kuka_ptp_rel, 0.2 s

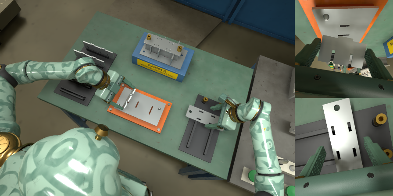R joints 66 57 -49 94 -120 106 -94, 523 -296 55, 0 42 -91, 100 -1 0, 76. L joints 76 48 -70 122 -116 70 127, 453 62 86, 11 -64 -76, 96 -12 24, 88. Torso joints 242. Base. Camera 176 -101 859, 37 10 -92, 38 -92 5

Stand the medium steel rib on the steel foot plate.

L: PTP_REL {A1 -3.81, A2 -0.84, A3 2.34, A4 -3.17, A5 6.74, A6 -4.54, A7 -0.68}
L: GRIP(77.5)
